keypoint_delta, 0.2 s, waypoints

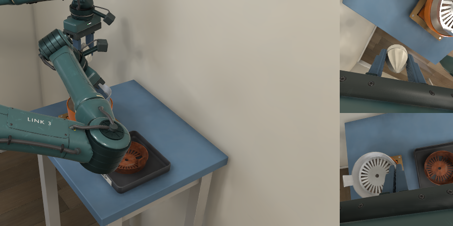R -126 623 937, 44 83 35, 65 -2 -76, 2. L -203 612 1132, 0 100 -1, -52 -1 -85, 41. Base. Camera 755, 5 58 81, 100 -9 0

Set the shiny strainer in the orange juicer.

R496506499504499497498499504 L500500499505500509495500492 B500500500
